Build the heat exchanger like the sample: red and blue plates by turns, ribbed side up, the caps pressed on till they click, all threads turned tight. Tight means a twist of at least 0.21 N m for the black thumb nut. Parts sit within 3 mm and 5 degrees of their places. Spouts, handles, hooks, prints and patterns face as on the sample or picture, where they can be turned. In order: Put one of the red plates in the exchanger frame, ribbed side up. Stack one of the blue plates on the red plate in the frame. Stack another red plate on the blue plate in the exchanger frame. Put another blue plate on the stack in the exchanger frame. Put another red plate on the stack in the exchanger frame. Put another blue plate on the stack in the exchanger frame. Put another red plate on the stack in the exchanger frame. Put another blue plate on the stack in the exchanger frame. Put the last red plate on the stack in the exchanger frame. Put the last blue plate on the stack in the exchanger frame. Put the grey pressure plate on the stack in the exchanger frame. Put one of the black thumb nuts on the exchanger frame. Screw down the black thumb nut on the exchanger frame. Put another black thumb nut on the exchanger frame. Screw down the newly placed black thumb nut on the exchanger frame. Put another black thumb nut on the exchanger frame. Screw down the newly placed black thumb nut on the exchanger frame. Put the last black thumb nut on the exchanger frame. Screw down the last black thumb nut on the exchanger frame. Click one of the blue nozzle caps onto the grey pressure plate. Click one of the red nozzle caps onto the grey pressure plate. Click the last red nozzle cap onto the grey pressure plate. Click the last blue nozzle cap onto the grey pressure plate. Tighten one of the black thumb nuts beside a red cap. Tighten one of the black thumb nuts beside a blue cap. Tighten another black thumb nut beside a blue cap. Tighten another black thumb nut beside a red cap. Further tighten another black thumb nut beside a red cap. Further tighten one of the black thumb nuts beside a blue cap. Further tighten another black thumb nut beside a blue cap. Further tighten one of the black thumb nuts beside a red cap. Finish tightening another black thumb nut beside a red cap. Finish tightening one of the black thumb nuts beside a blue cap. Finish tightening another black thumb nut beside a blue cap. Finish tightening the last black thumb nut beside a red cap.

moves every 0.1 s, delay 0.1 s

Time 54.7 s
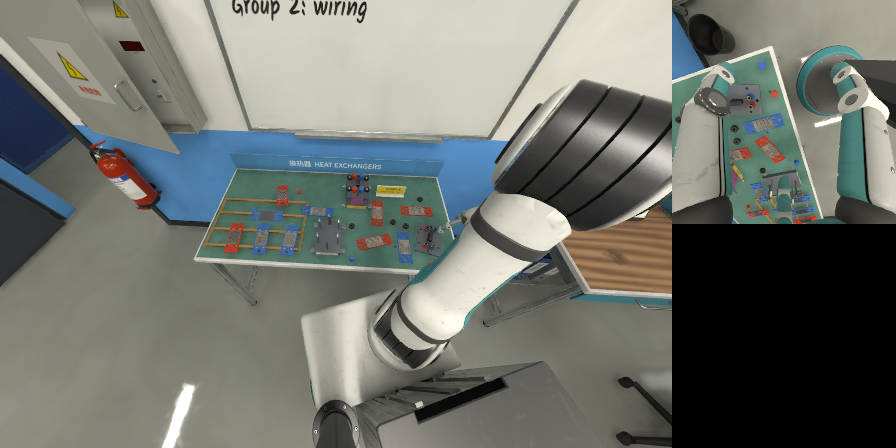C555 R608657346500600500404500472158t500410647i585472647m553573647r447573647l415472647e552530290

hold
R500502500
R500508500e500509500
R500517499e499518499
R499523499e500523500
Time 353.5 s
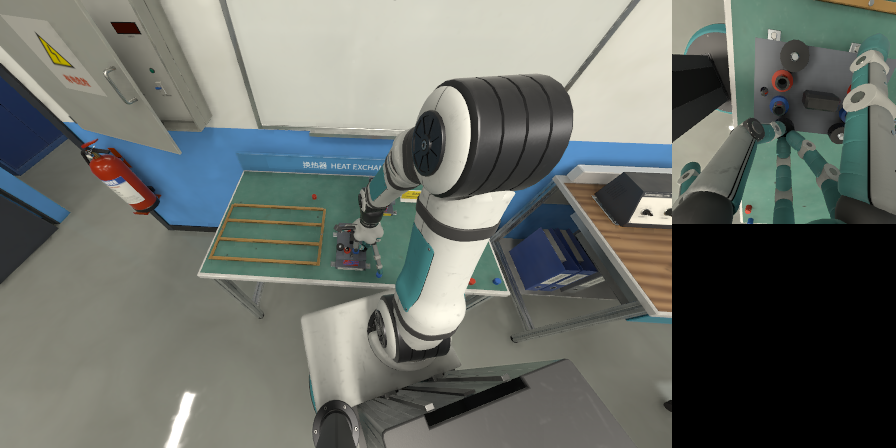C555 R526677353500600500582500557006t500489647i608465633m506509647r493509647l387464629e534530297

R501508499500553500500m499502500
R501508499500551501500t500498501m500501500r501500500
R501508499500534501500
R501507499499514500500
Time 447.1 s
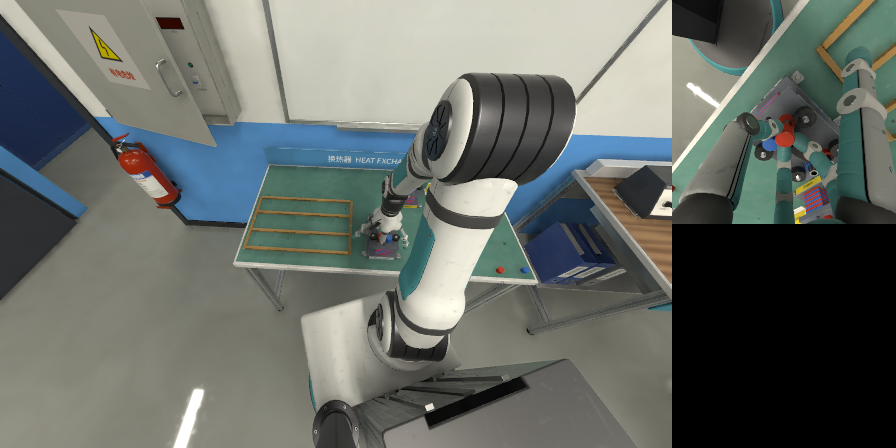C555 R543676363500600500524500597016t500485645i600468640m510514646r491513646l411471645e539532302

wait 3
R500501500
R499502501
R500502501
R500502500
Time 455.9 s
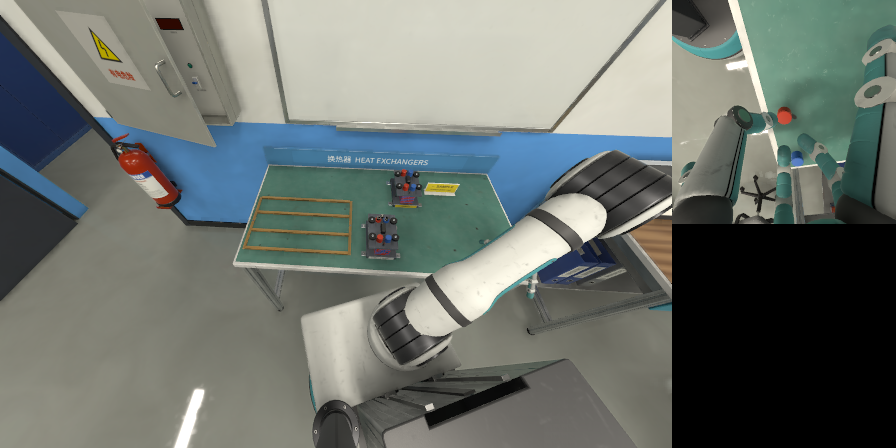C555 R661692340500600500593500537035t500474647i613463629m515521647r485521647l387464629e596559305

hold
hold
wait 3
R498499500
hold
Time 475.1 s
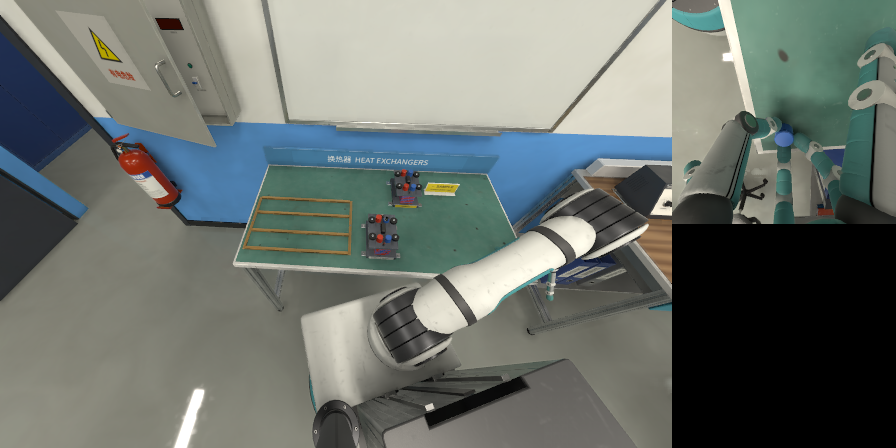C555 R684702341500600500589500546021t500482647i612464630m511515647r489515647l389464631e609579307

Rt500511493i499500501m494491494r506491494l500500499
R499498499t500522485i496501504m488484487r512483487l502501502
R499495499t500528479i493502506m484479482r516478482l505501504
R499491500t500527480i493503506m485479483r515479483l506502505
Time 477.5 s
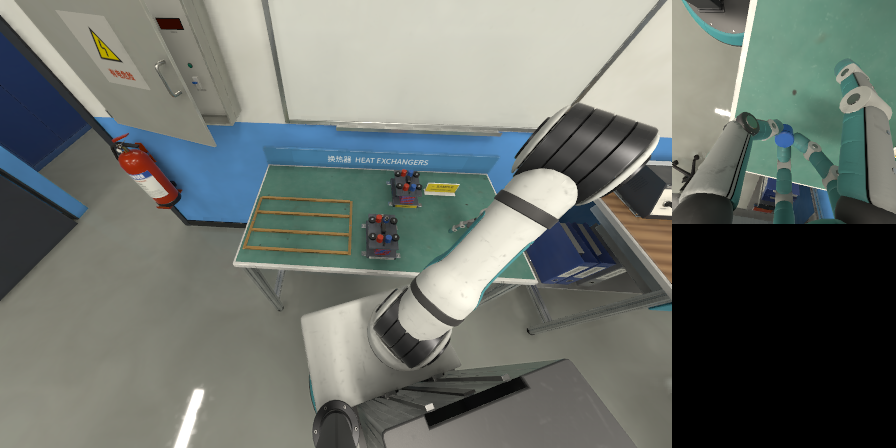C555 R627675360500600500559500581016t500485645i589471645m510514646r490513646l410471645e575544308

R435499522500486500500
R435499522500486501500
R435499522500485501500
R436499522501485501500
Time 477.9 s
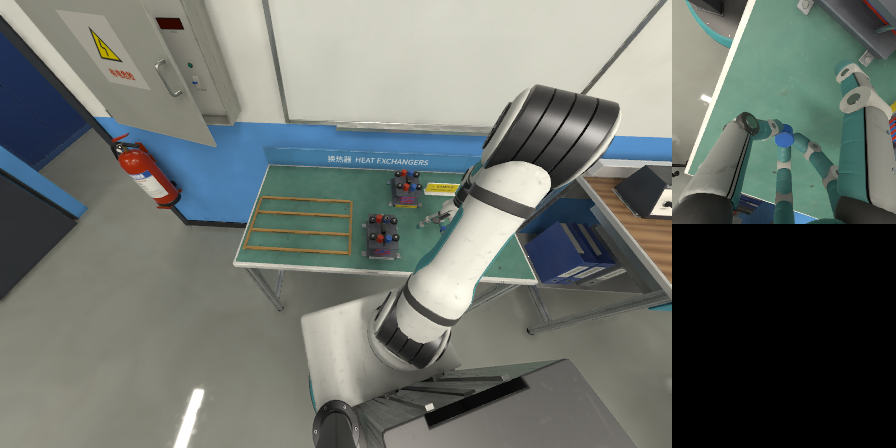C555 R599675370501600500540500592016t500485645i589471645m510514646r490513646l410471645e562539310

R436499522501485501500
R436499521500485501500
R438499522500486501500
R442499521500487501500
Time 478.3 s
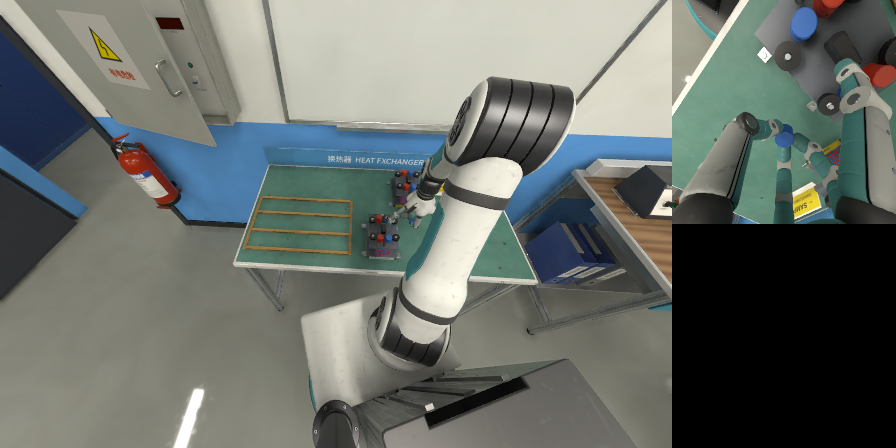C555 R571675379501600500518500598016t500485645i589471645m510514646r490513646l410471645e551538313

R453500516500489501500
R466500511501492501500
R482502506501496501500
R494503502t500525482m486478483r515479483l501500501
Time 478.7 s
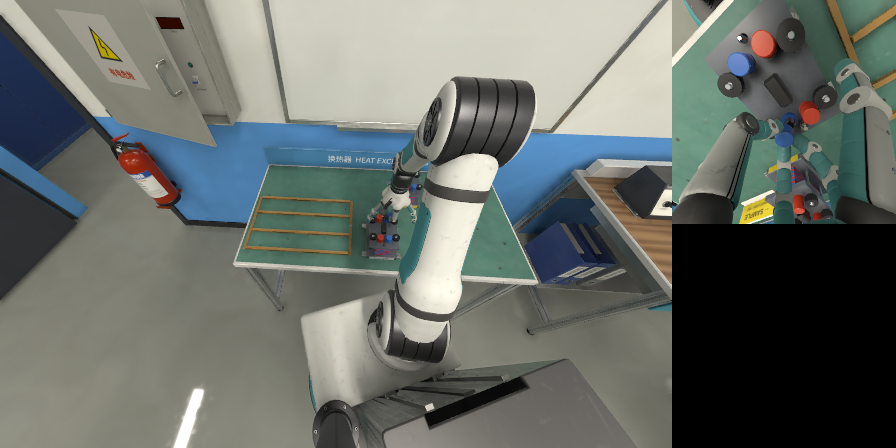C555 R553675386501600500504500600016t500485645i589471645m510514646r490513646l410471645e544539316

R500503501
hold
hold
hold
hold
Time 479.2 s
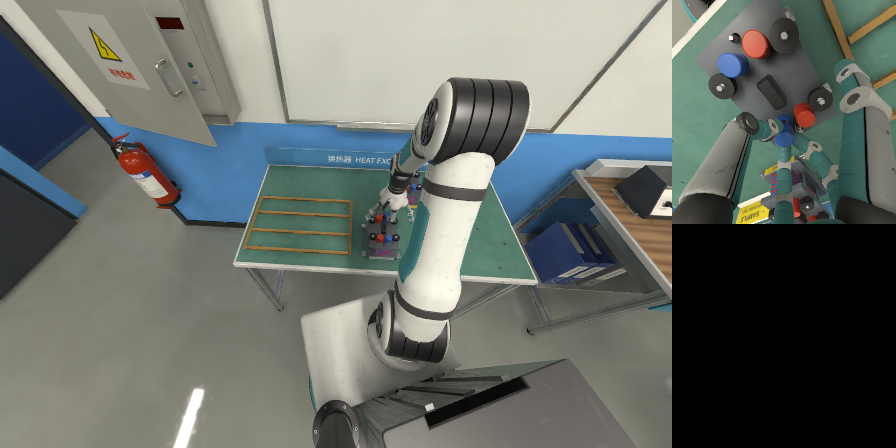C555 R552676386500600500503500600016t500485645i589471645m510514646r491513646l411471646e543539317

hold
R501499498
R502499498
hold
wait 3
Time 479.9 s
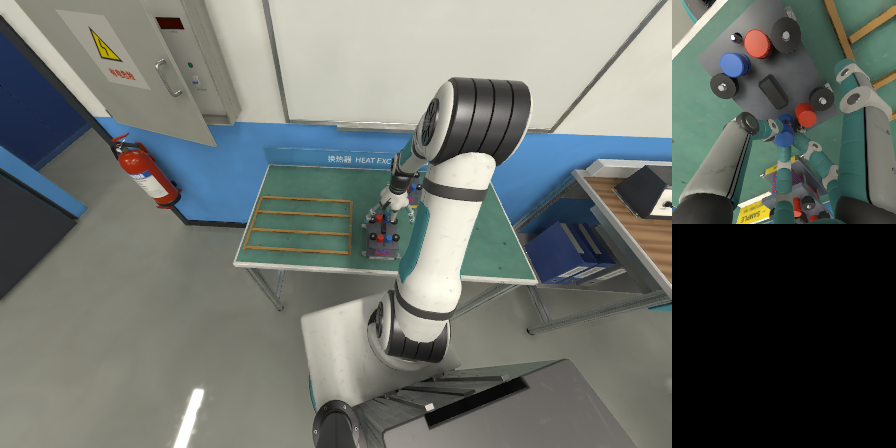C555 R553676386500600500503500600016t500485645i589471645m510514646r491513646l411471646e543539317

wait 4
R500502499
R499504499
R499505499
R500506499
R501507499
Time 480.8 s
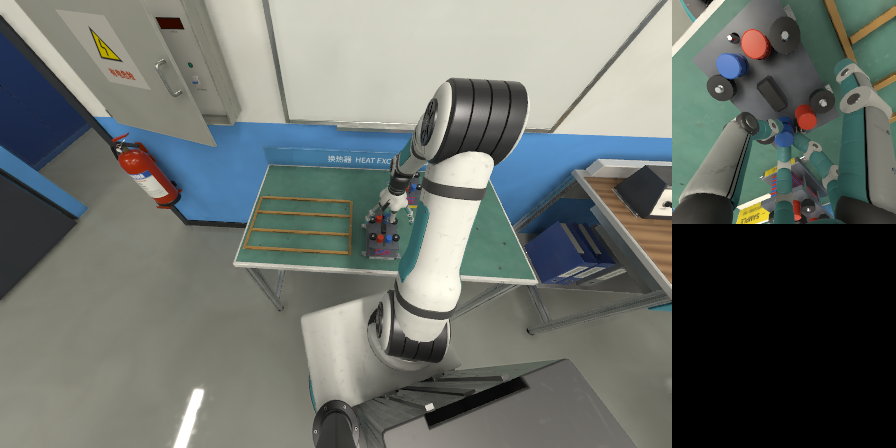C555 R552678386500600500503500600016t500485645i589471645m510514646r491513646l411471646e543540318

R501507499
R500506499
R500505498
R500506498
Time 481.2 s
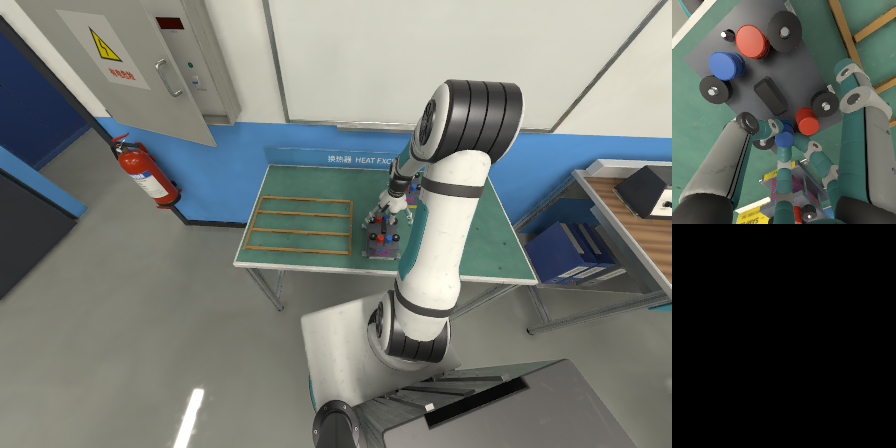C555 R552680386500600500503500600016t500485645i589471645m510513645r491513645l411471646e544541320

hold
hold
R500502498t500513493m492489493r508489493
R500500498t500501500m500499500r500499500
R500500498t500499500m500501500r500501500
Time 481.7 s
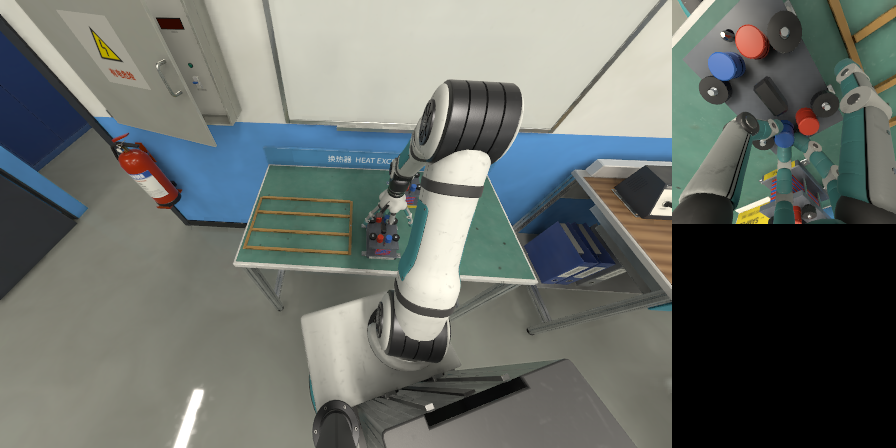C555 R552680387500600501503499600016t500484645i589471645m510513645r491513645l411471646e543541320

R501499498
R501499499t500500499m500500499r500500499
R500498499t500499499m500500499r500500499
R500495499t500498499m501502499r498501499
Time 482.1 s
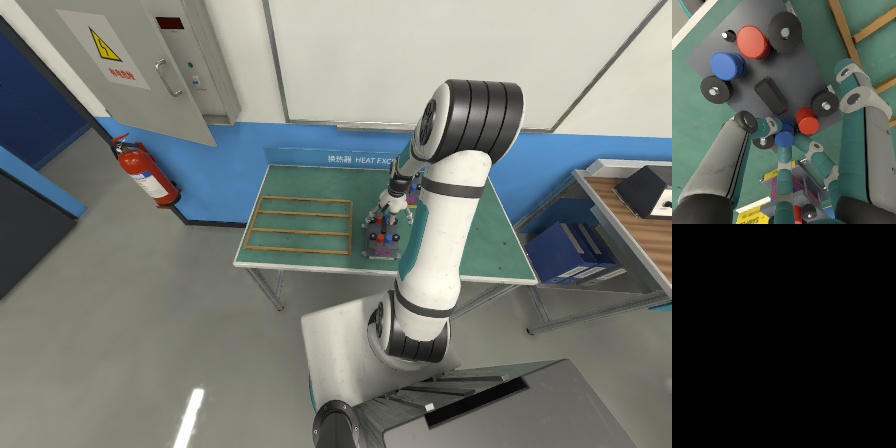C555 R552680386500600500503500600021t500482646i589471645m512515646r490515646l411471646e544541319

R500491499m501502500
R500489499r499501500
R500489500t500499501i507498497r499501501l493498496
R500493500t500498501i513496492m501501501r499502501l487496492
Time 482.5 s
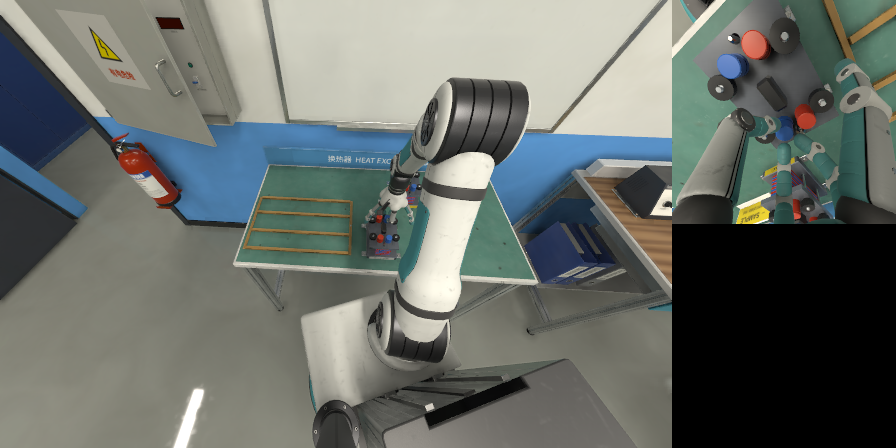C555 R552676386500600500503500600024t500480645i589471645m512517645r489516645l411471645e543539317

Rt500498501i516495490r498502501l482494488
Rt500498501i515495489m501501501l485495490
R501499499t500500501i513495490m500500501r500500501l487496490
Rt500504501i508497493m497497501r503496501
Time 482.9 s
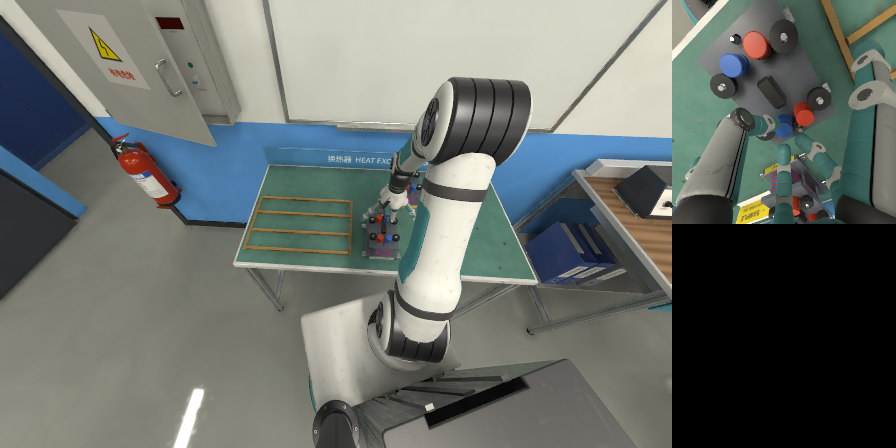C555 R552675386500600500503500600028t500478646i607466634m513518646r487518646l392465634e543539317

Rt500508500m495494500r505493500
Rt500506500m496495500r505493500
Rt500505500m496495500
Rt500503500m498497500
